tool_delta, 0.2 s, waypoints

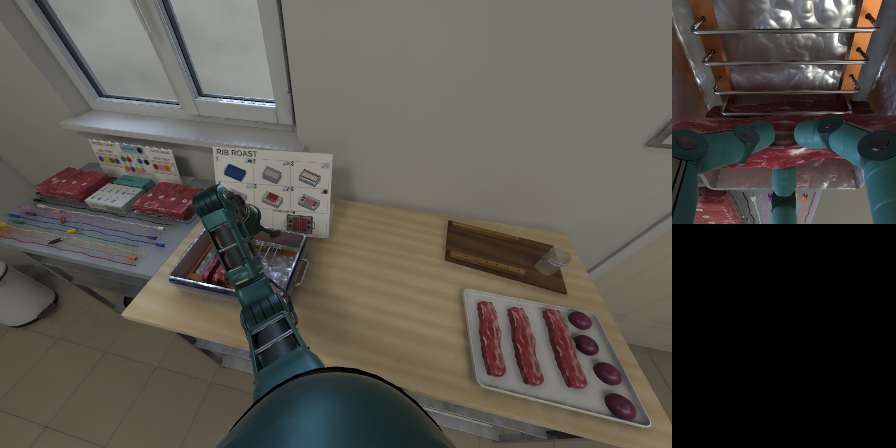R -283 571 447, -33 94 8, -65 -17 -74, 22, tips 0 -17 151, 15 9 150, -20 12 152. Base. Head 0 47. Camera 699, 0 73 68, 100 0 0

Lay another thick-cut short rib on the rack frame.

R512494520492487500486t499507496i489501496m520486487 B500500500 E498503
